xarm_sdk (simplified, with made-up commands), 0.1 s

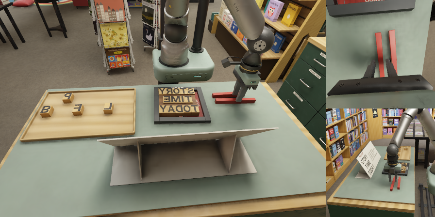R 388 208 50, 0 0 -100, -100 4 0, 30. Camera 896 -152 498, -71 8 -70, 10 100 2
arm.set_servo_cartesian([388.1, 208.2, 50.2, -180.0, -0.3, -92.6])
arm.set_gripper_position(231)

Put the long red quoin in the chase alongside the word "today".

arm.set_servo_cartesian([388.0, 208.5, 41.1, -179.9, -0.2, -92.5])
